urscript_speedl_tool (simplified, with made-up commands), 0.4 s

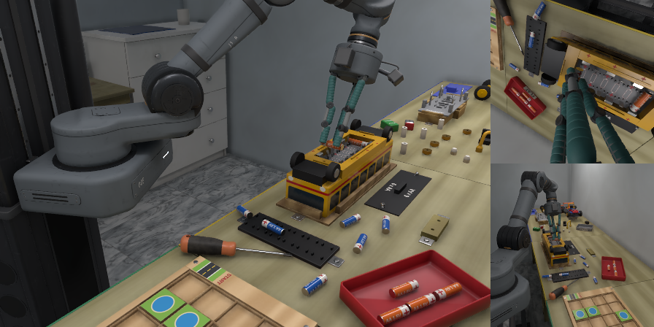R 188 322 809, -28 90 -34, -38 22 90, 21. Base. Camera 461, 0 42 91, 100 0 0

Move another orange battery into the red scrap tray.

speedl(in_tool([0.013, -0.048, -0.027, -0.02, -0.06, -0.21]), a=5)
rq_move(254)
set_base([0.000, 0.000, 0.000])
